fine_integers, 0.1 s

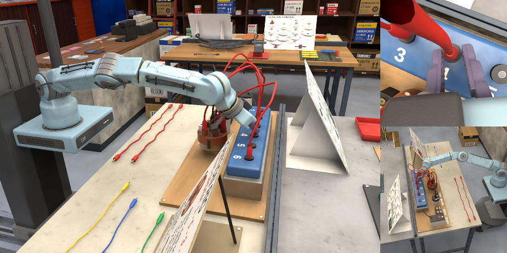R 863 -82 141, 58 35 -74, 53 -85 2, 22. Base. Camera 943 -998 575, -27 86 -43, 96 29 -3
86302,-8230,14122,-26593,-7707,-10366,2178,0,0,0

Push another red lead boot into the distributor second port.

86224,-8220,14094,-26588,-7709,-10367,2178,-5,0,0
